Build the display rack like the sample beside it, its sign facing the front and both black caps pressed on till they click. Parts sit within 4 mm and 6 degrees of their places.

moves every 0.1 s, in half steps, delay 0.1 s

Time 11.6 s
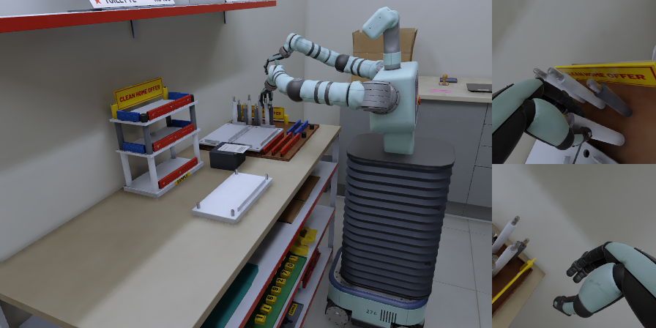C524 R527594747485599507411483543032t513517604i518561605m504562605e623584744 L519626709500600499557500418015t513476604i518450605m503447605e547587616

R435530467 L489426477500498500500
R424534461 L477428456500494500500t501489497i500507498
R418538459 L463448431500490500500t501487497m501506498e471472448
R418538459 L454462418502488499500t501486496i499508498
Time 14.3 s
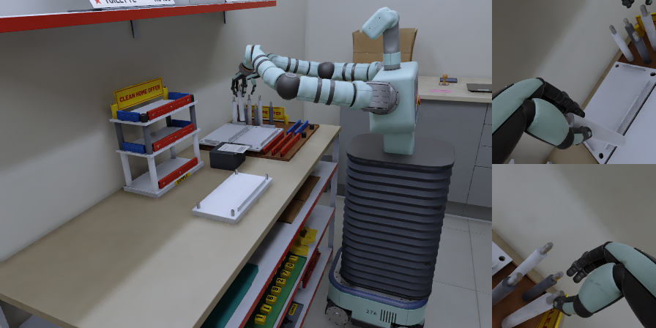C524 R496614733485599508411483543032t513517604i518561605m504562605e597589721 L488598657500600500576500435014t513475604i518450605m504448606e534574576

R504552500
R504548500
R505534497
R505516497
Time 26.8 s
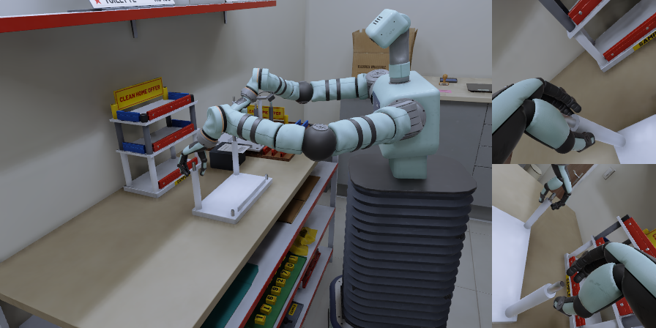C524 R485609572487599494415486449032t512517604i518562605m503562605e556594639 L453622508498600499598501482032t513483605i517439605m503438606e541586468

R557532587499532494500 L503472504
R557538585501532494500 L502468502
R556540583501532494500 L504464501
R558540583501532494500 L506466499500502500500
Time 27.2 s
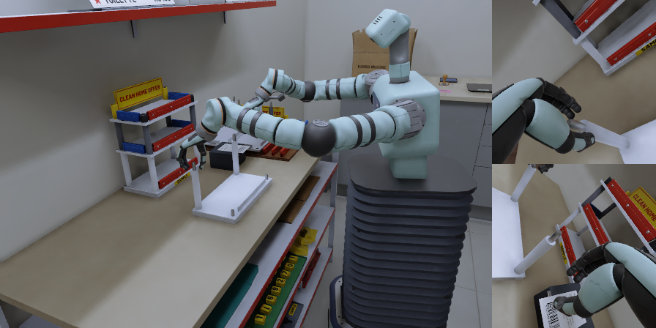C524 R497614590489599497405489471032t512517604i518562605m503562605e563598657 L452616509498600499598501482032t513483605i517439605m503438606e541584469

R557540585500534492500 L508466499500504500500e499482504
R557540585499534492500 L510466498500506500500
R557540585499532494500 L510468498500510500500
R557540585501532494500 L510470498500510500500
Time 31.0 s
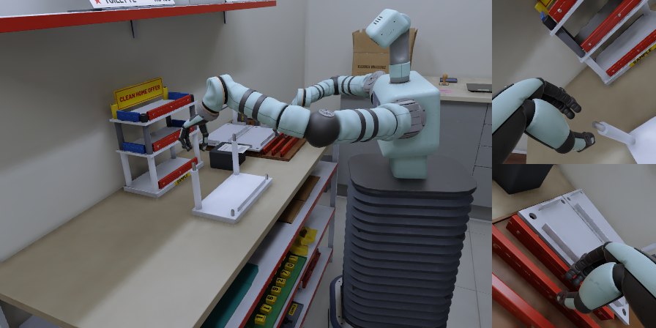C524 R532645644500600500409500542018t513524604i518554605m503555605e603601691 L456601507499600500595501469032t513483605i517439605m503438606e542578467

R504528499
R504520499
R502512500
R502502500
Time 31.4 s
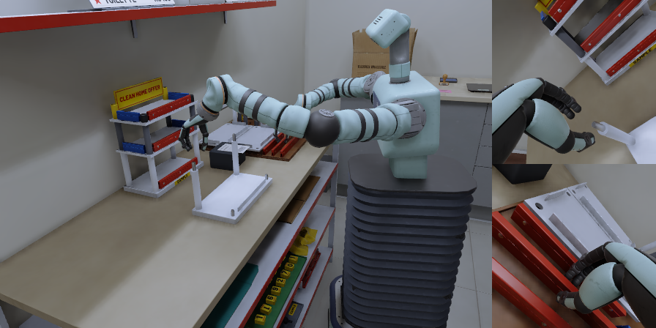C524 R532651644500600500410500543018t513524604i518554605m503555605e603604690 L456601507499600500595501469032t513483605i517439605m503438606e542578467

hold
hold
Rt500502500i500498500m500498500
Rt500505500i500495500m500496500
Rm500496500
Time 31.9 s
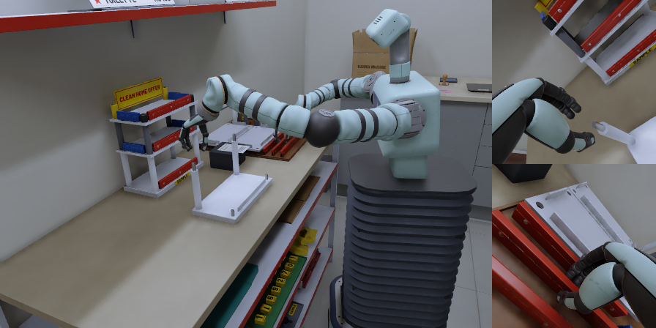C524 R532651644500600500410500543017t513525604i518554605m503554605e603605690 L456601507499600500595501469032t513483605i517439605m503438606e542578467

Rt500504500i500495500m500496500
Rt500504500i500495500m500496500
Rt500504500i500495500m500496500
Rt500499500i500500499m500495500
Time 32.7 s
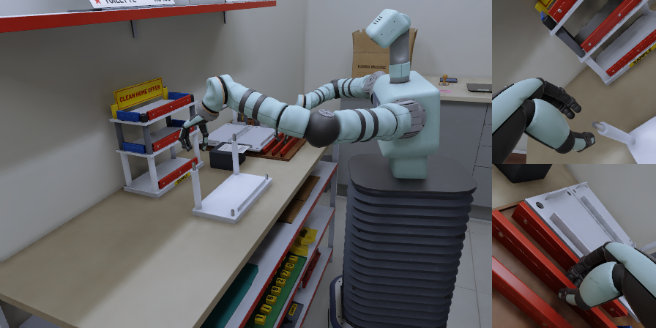C524 R532651644500600500410500543007t513529604i518548605m503549605e603605690 L456601507499600500595501469032t513483605i517439605m503438606e542578467

R502478500i500494498
R499460494502498500500
R480456471502492500500
R459458445500486500500
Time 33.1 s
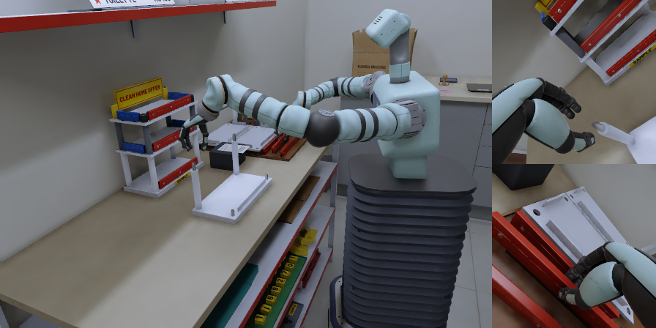C524 R531646642500600500409500542006t513529604i518548605m503549605e602602690 L456601507499600500595501469032t513483605i517439605m503438606e542577467

R448464429500482500500
R445466425500480500500
R447468427500480500500
R453468434500480502500
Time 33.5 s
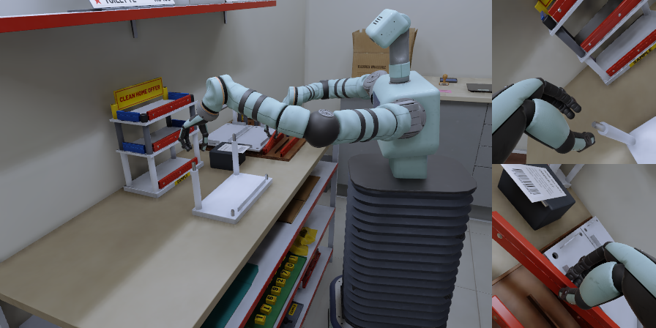C524 R519639627501600501404501529006t513529604i518548605m503549605e587603682 L456602507499600500595501469032t513483605i517439605m503438606e542578467

R464474450498484502500
R478484468498490500500
R491490485
hold
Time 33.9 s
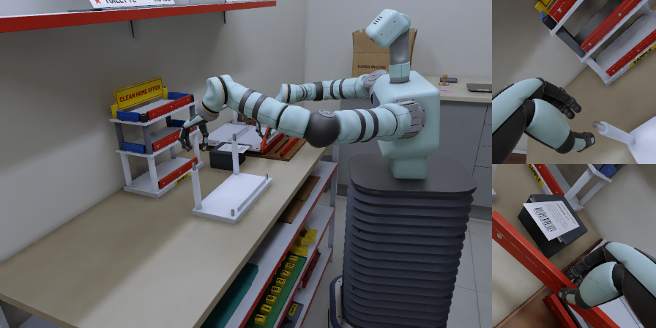C524 R512635617501600501402501519006t513529604i518548605m503549605e577603674 L456601507499600500595501469032t513483605i517439605m503438606e542577467

hold
hold
hold
R502498500 B500501500
B499506497
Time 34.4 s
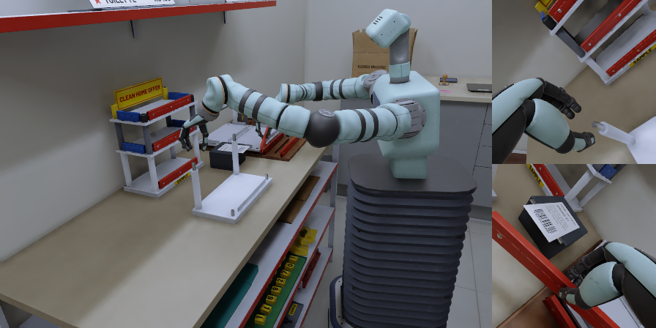C524 R512635617501600500402501519006t513529604i518548605m503549605e577603674 L456601507499600500595501469032t513483605i517439605m503438606e542577467

B498516492
B496527487
B495537483
B494546479
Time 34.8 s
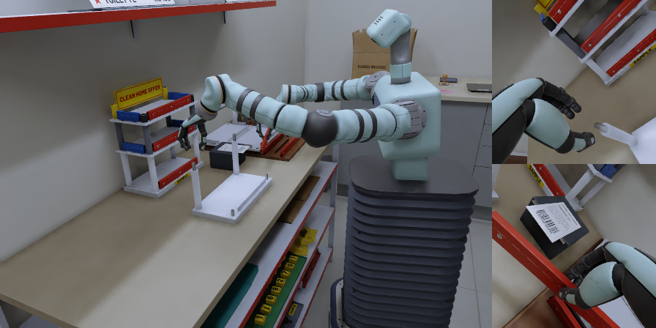C524 R513635615501600500402501521006t513529604i518548605m503549605e579603668 L455601506499600499594501467032t513483605i517439605m503438606e540577462

B493554475
B492559472
R502496499 B492562470
B493564470
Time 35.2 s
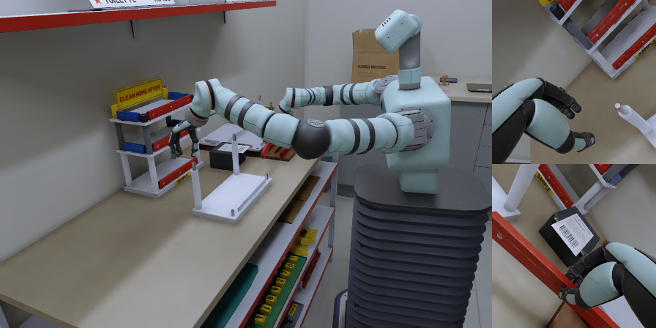C524 R515635599501600500404501528006t513529604i518548605m503549605e586603649 L449601495499600500591501460032t513483605i517439605m503438606e531577447

B493563470
B492561471
B493556474
B494549477
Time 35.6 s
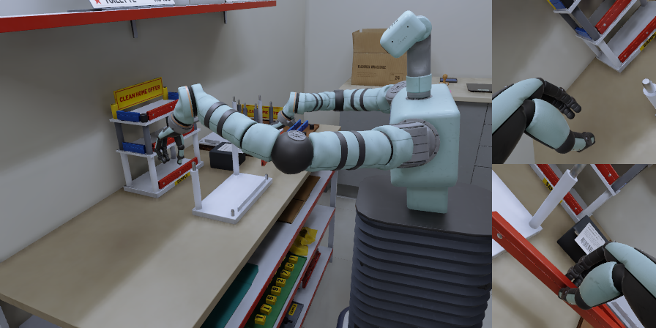C524 R517635581501600500407501537006t513529604i518548605m503549605e592603625 L441602484499600500587501451032t513483605i517439605m503438606e518578429

B495540481
B496530485
B497520490
B498510496
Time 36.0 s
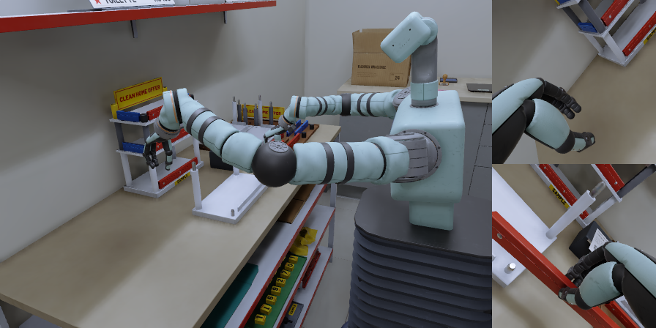C524 R517634569501600500410500543006t513529604i518548605m503549605e595603609 L435602477499600500584501446032t513483605i517439605m503438606e509577418

hold
hold
hold
hold
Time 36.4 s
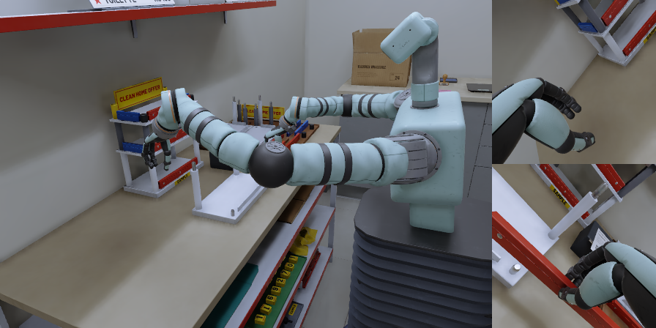C524 R517635569501600500410501544006t513529604i518548605m503549605e595603607 L435601477499600500584501445032t513483605i517439605m503438606e508577416

hold
hold
hold
hold
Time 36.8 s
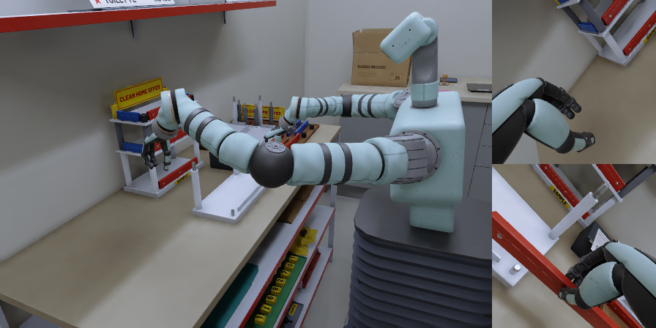C524 R517635568501600500410501543006t513529604i518548605m503549605e595603607 L435602476499600500584501445032t513483605i517439605m503438606e508577416

R495498485
R485500463
R474502437501500502500
R466504421499502503500
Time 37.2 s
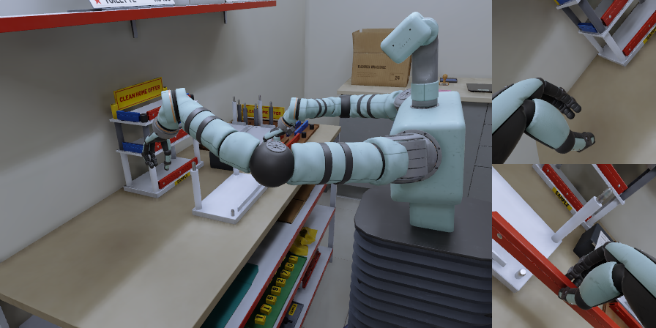C524 R515635565501600500410501543006t513529604i518548605m503549605e591603604 L435601476499600500584501445032t513483605i517439605m503438606e508577416

R462504412499502503500
R461504410500500504500
R462502412500500504500
R463502414
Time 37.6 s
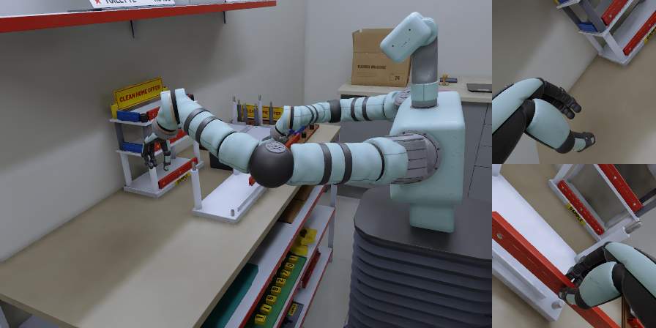C524 R506637546499600500410499544006t513529604i518548605m503549605e577604592 L435602476499600500584501445032t513483605i517439605m503438606e508577416

R464504415499502503500
R467506423500502504500
R478512449
R491518477
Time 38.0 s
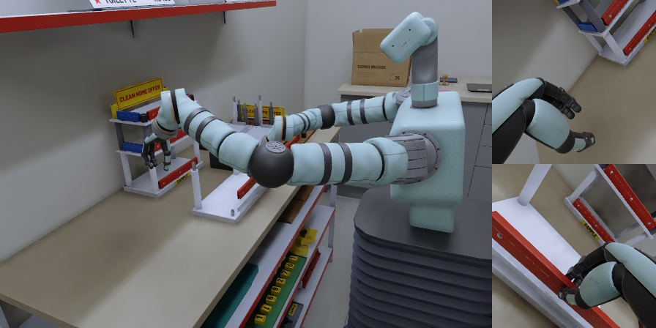C524 R498639527498600501411498545006t513529604i518548605m503549605e566604576 L435602476499600500584501445032t513483605i517439605m503438606e508577416

R502512495
hold
hold
hold
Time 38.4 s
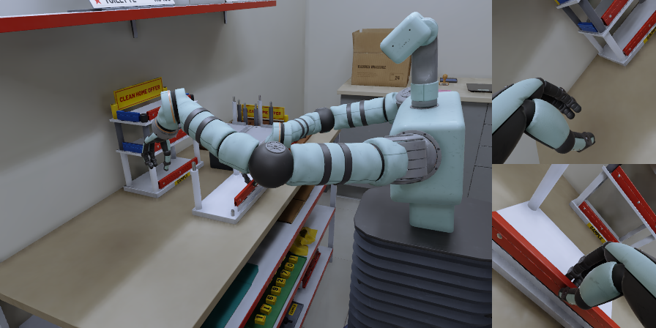C524 R496642524497600500411497545006t513529604i518548605m503549605e565606573 L435601476499600500584501445032t513483605i517439605m503438606e508577416

hold
hold
hold
R504496503
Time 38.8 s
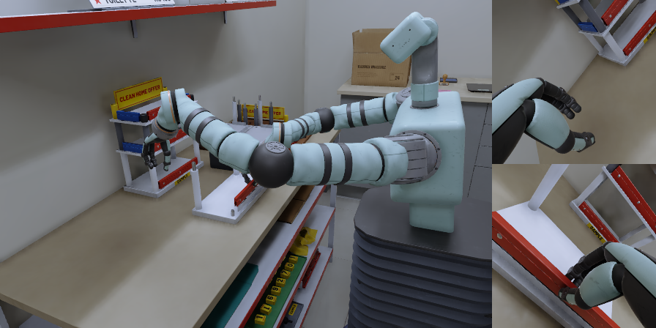C524 R496642524497600500411497545006t513529604i518548605m503549605e565606573 L435602476499600500584501445032t513483605i517439605m503438606e508577416

hold
hold
hold
R503498501
R503502501
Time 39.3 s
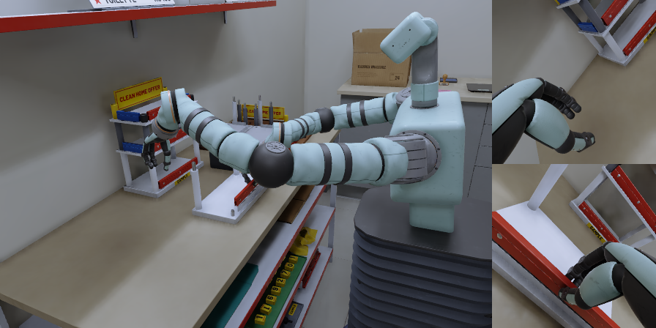C524 R496642524497600500411497545006t513529604i518548605m503549605e565606573 L435601476499600500584501445032t513483605i517439605m503438606e508577416

R504506498
R504506498
R503506501
R503506501
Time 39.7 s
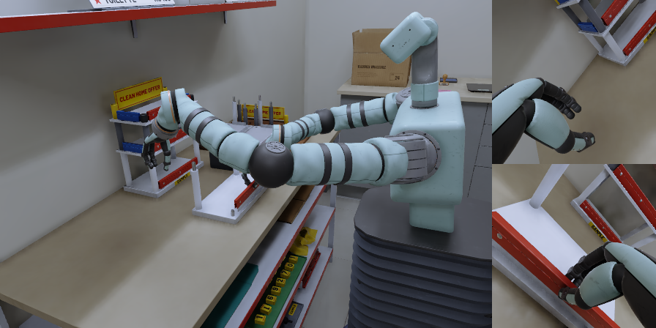C524 R496644524497600500411497545006t513529604i518548605m503549605e565607573 L435601476499600500584501445032t513483605i517439605m503438606e508577416

R503506501
R504506500
R504506500
R503506501
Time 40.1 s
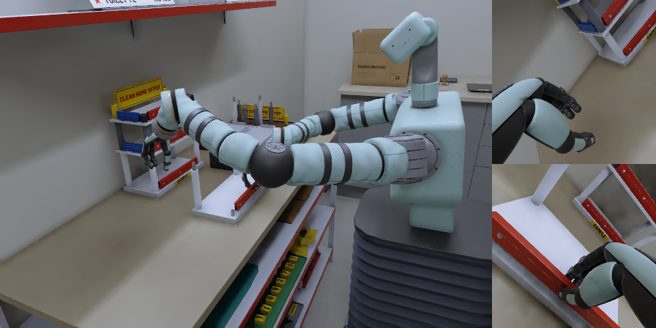C524 R496646524497600500411497545006t513529604i518548605m503549605e565608572 L435601476499600500584501445032t513483605i517439605m503438606e508577416

R503508501
R504508500
R504504500
hold
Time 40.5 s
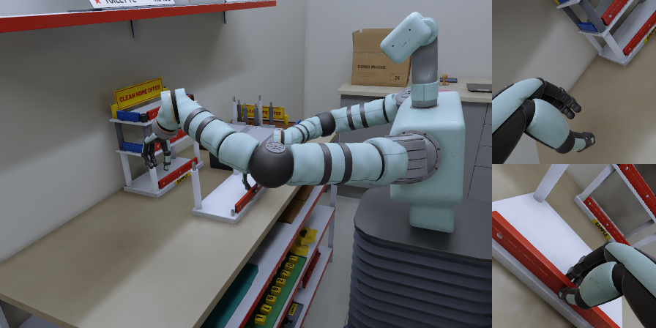C524 R496648524497600500411497545006t513530604i518548605m503549605e565609572 L435601476499600500584501445032t513483605i517439605m503438606e508577416

R503498501
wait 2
Rt500504499i500497499
Rt501500500i500500501m500500501
Rt500499500i500501500m500501500
Rt500498500i500502500m500502500
Rt500498500i500502499m500503499
Rt500497500i500503500m500503500
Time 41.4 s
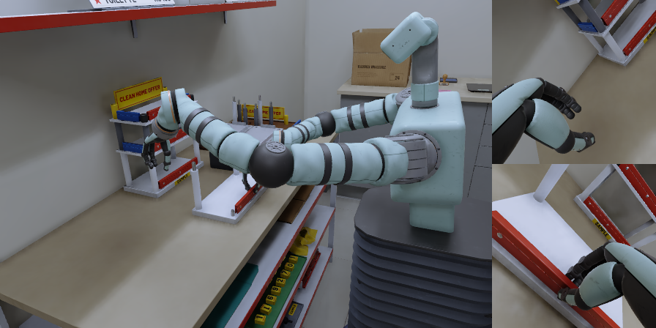C524 R496648524497600500411497545009t513528605i518549606m503550605e565609572 L435601476499600500584501445032t513483605i517439605m503438606e508577416

Rt500497500i500504500m500504500
Ri500504500
hold
hold
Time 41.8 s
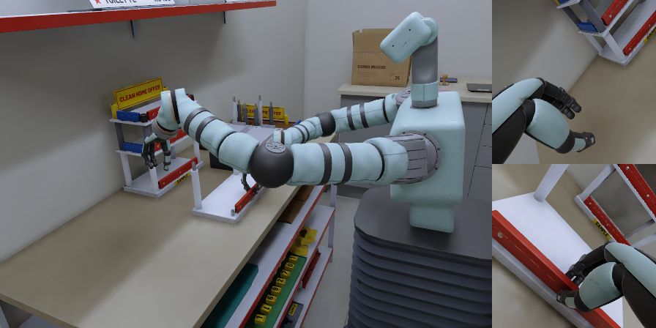C524 R496648524497600500411497545016t513525605i518553606m503554605e565609572 L435601476499600500584501445032t513483605i517439605m503438606e508577416

hold
R503494501
R503486501 L504494503501500502500
R504470503 L506492508502498504500
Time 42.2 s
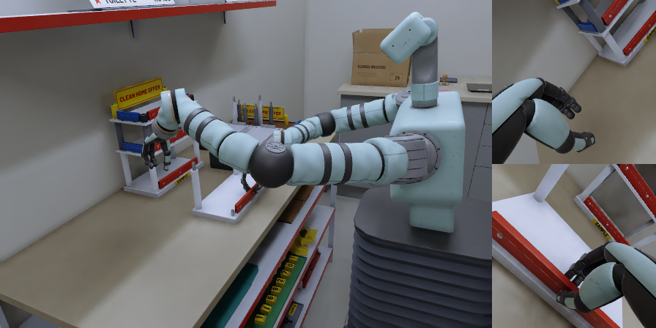C524 R496648524497600500411497545017t513525604i518554605m503554605e565609572 L435601476499600500584501445032t513483605i517439605m503438606e508577416

R508462521501494506500 L509490514503498507500
R513464551502484513500 L510486520508496512500
R518466575503478516500 L510480526510494515500
R522468587504474518500 L513478532509494518500
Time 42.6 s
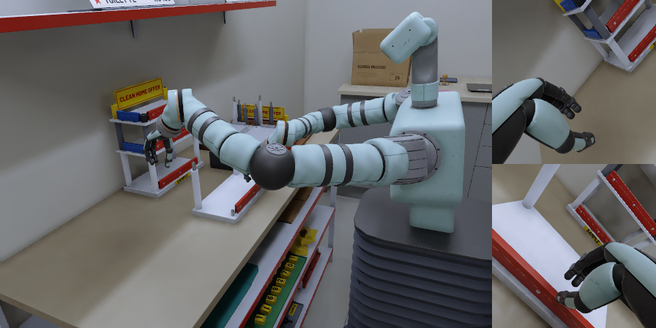C524 R497641531490600501408491538018t513525604i518554605m503554605e568607579 L436600479492600504585509448032t513483605i517439605m503438606e509578414

R521472590504474518500 L513480532510494517500
R520472588505474520500 L512480530510494517500
R519472586505474520500 L509480529510494517500
R519472586504474518500 L509480529511494519500
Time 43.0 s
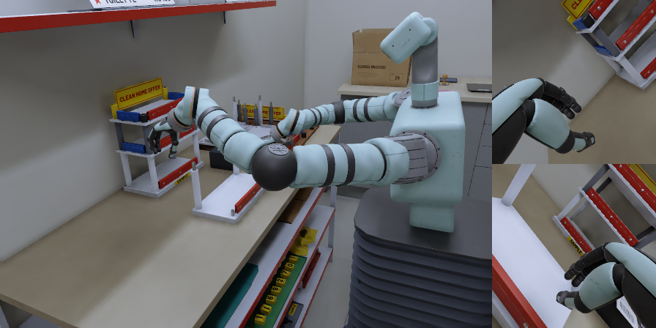C524 R501634551475597501405476518018t513525604i518554605m503554605e584607598 L437595487478597511585525453032t513483605i517439605m503438606e509578413

R519472586504474518500 L511480528510494517500
R517474583504474518500 L509484524509496514500
R515478568503478516500e565474533 L507486519505496511500
R510484548503486510500 L506490513504496509500
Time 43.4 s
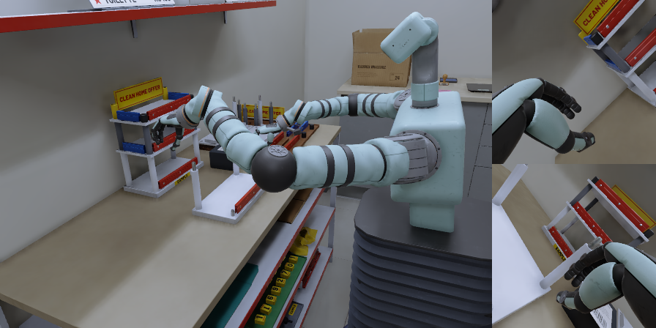C524 R504629569462593498407462498018t513525604i518554605m503554605e603603611 L438592493466593516583537459032t513483605i517439605m503438606e509579413

R507488528501492506500 L505494506
hold
hold
hold
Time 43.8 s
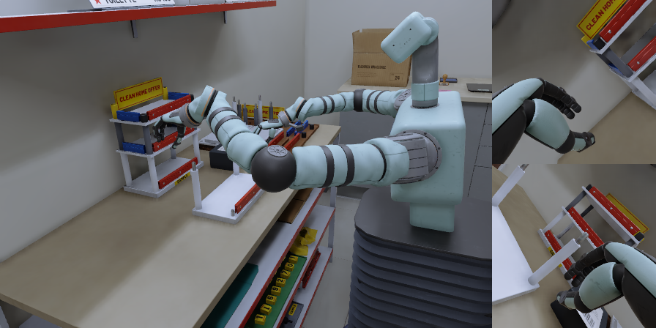C524 R505627575459591497409459493018t513525604i518554605m503554605e609600614 L439591494463591517582541461032t513483605i517439605m503438606e509579413

hold
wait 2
R501498497
hold
hold
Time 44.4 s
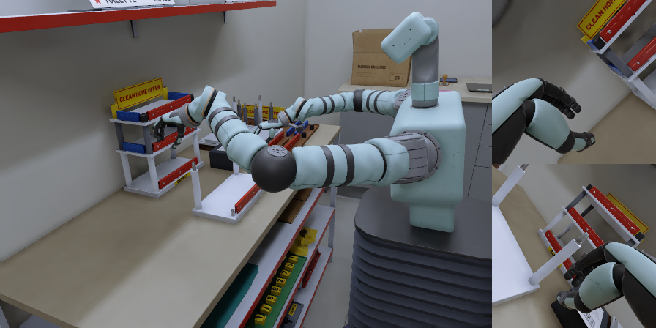C524 R505627574459591497409459493018t513525604i518554605m503554605e609600614 L439591494463591517582541461032t513483605i517439605m503438606e509579413

hold
B500499500
B501495500
B502490500
B503484500
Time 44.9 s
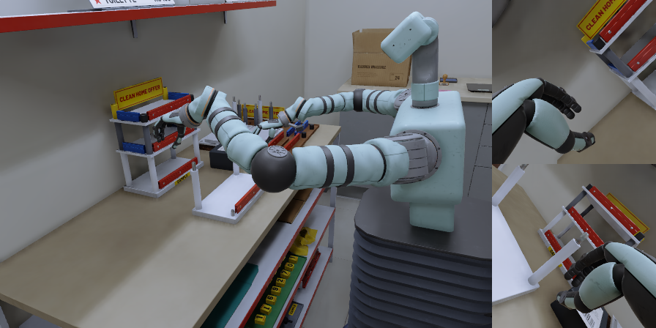C524 R505627575459591497409459493018t513525604i518554605m503554605e609600614 L439591495463591518583541461032t513483605i517439605m503438606e509579414

B503478500
B504473500
B505468500
B506464500
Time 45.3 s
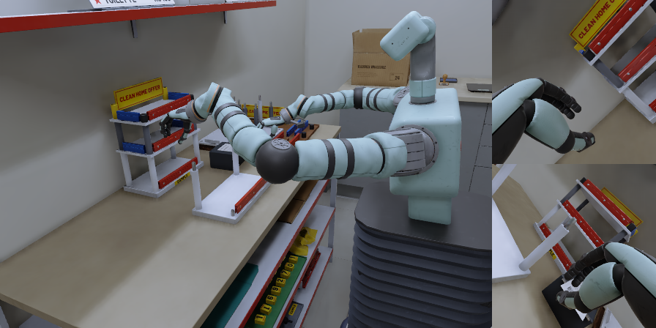C524 R508627586459591497409459493018t513525604i518554605m503554605e612600623 L442591505463591517582541461032t513483605i517439605m503438606e512579423

B507459500
B507455499
R504498503 B508450499
B508447500
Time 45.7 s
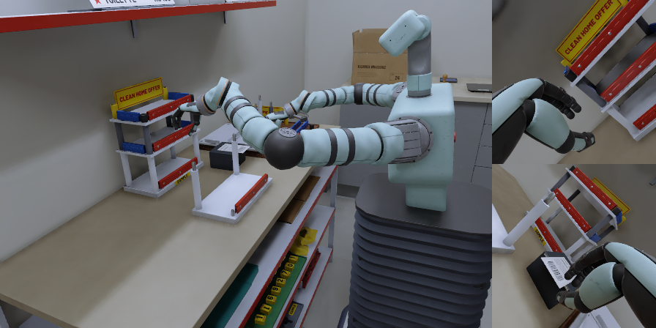C524 R513627604459591497409459493018t513525604i518554605m503554605e617600641 L447592524464591518582540460032t513483605i517439605m503438606e517579441

B509443500
B510440500
B510437500
B510435499
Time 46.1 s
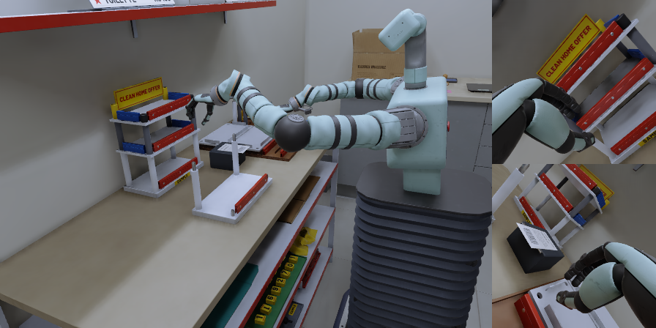C524 R521627629459591497409459493018t513525604i518554605m503554605e625600665 L455591549463591517582541460032t513483605i517439605m503438606e524579465

B511433499
B511431500
B511429500
B511429500
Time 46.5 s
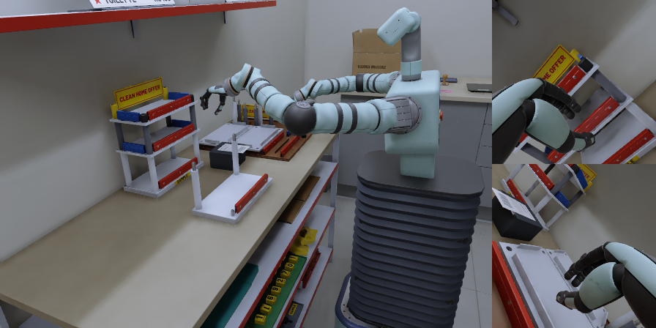C524 R530627659459591497409459493018t513525604i518554605m503554605e634600694 L464591579463591517582540460032t513483605i517439605m503438606e533579494

B512429499
B512429499
B511429500
B511430500
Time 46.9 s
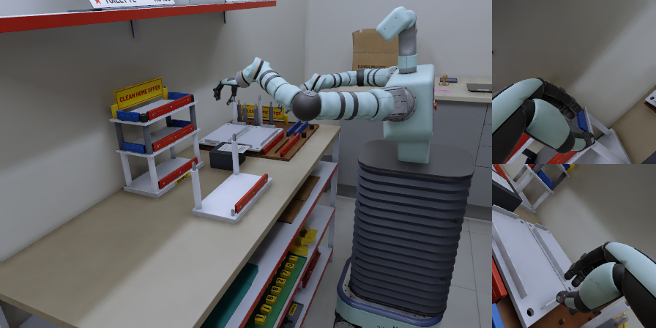C524 R540627691459591497409459494018t513525604i518554605m503554605e643600725 L473591610463591517582540460032t513483605i517439605m503438606e542579526

B511431500
B511433499
B510435499
B510438500
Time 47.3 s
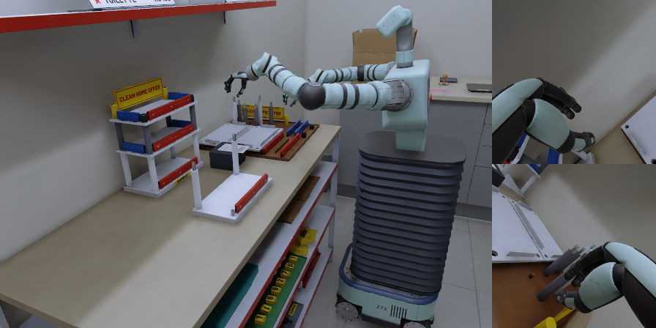C524 R549627720459591497409459494018t513525604i518554605m503554605e652600755 L482591640463591517582541460032t513483605i517439605m503438606e551579555

B510440500
B509444500
B508448500
B508451500
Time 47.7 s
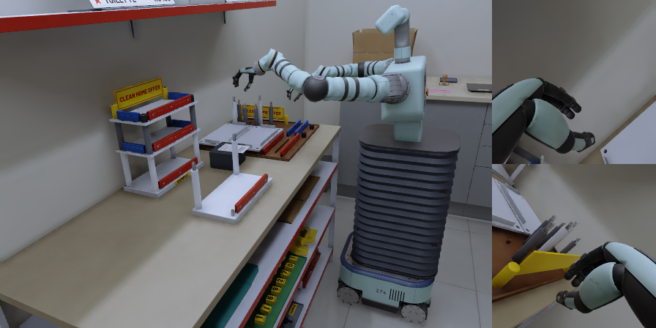C524 R557628746459591497409459494018t513525604i518554605m503554605e660600781 L490591666463591517582540460032t513483605i517439605m503438606e559579582

B507455500
B506460499
B506464499
B505469500
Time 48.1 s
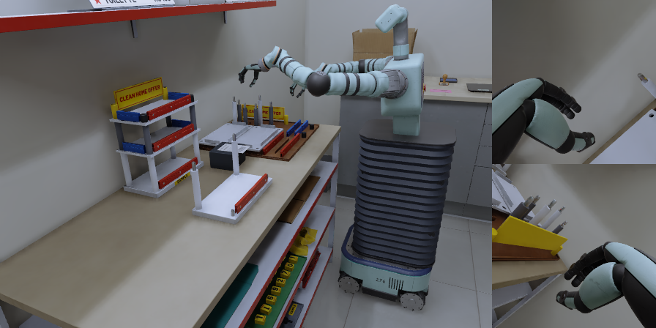C524 R563628765459591497409459494018t513525604i518554605m503554605e666600801 L496591685463591517582540460032t513483605i517439605m503438606e565579601

B504474500
B503480500
B503485500
B502490500
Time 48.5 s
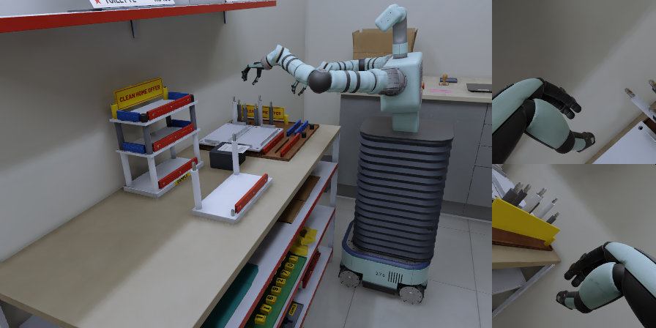C524 R566628775459591497409459494018t513525604i518554605m503554605e670600812 L499591695463591517582540460032t513483605i517439605m503438606e568579613

hold
hold
hold
hold
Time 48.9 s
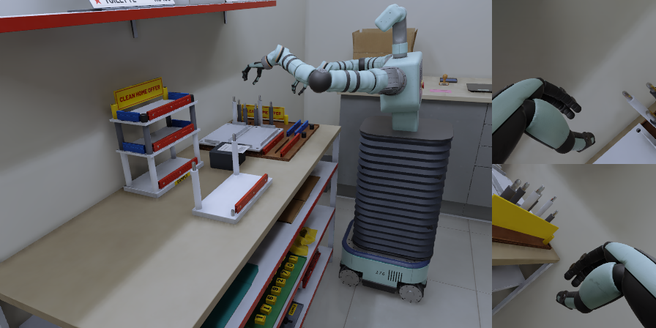C524 R566627777459591497409459494018t513525604i518554605m503554605e671600815 L499591697463591517582540460032t513483605i517439605m503438606e569579615

hold
hold
hold
hold
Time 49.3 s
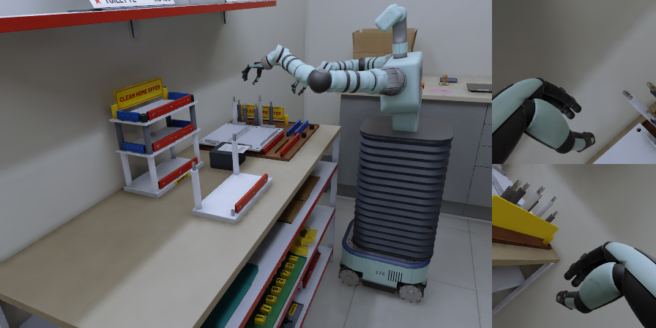C524 R566627777459591497409459494018t513525604i518554605m503554605e671600815 L499591697464591518582540460032t513483605i517439605m503438606e569579615

hold
R486492485t500496500i500504500m500504500
R469486468t500492500i500507500m500507500
R449480451t500493500
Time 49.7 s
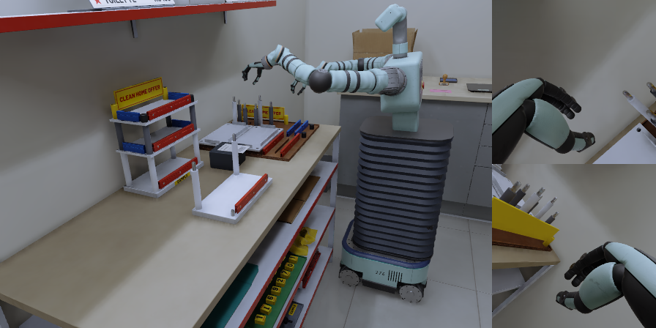C524 R563627774459591497409459494021t513523604i518556605m503556605e669600814 L499591697463591518582541460032t513483605i517439605m503438606e569579615

R434474439
R428472430
R427470429
R426470431
